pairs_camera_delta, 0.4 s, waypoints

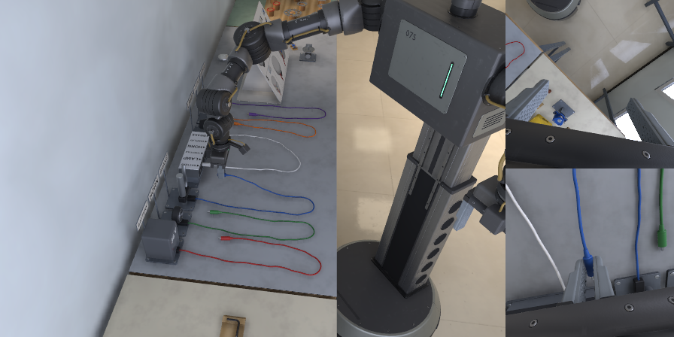R -104 16 1493, -1 72 69, -12 68 -72, 11. L 405 136 763, 0 72 69, 48 60 -63, 110. Camera 1956, 0 -72 -69

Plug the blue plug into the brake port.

R: position x=-8 y=-111 z=+85 rotation rx=+0.0 ry=+0.9 rz=+0.4 grip=-11 | L: position x=+0 y=-1 z=+0 rotation rx=+0.0 ry=-0.1 rz=-0.1
